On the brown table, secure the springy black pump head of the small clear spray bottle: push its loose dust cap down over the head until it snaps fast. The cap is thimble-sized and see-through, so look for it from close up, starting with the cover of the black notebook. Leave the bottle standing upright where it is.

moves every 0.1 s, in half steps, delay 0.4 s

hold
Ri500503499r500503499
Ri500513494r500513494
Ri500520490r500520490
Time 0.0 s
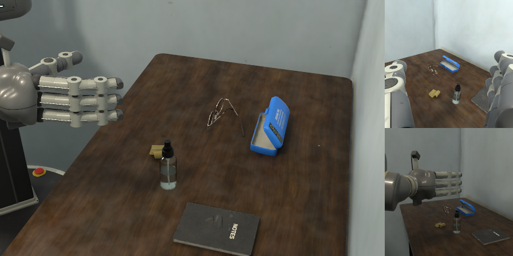C534 R455609453586507551551500414152t500408676i530590678m500590678r470590678e371517456

Ri500527483r500527483
Ri500521485r500521485
Ri500513490r500513490
Ri500507494r500507494
hold
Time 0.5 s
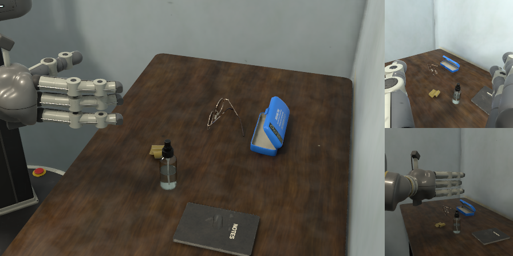C534 R455609453586507551551500414152t500407676i530611668m500590678r470611668e371517456

Rt500501500i500501499m500499500r500501499
R504502499500502503500t500509500m500491500
R510504497499506506500t500512500m500488500
R519506492500510510500t500511499m500489499
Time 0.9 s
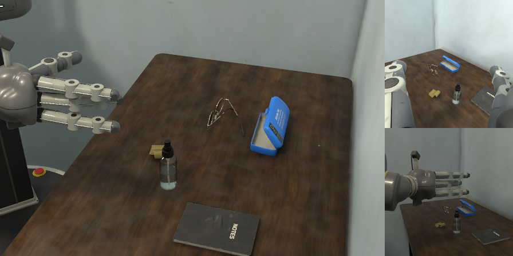C534 R455609453586507551551500414152t500407676i530624658m500590678r470624658e371517456

R527510489501514517500t500509499m500490499
R536514487501520520500t500507500m500489500
R541514488500524523500t500507500m500488500
R540516489500524526500t500507500m500488500
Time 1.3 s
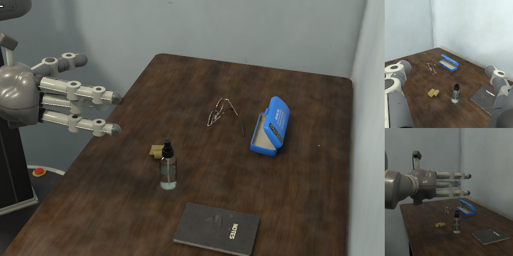C534 R458610452587511547547502412135t500419676i530625657m500578678r470625657e373515458

R538516487500524526500t500507500m500488500
R538516487500524526500t500508500m500488500
R536516487500524526500t500508499m500488500
R536518487498526527500t500509500m500488500
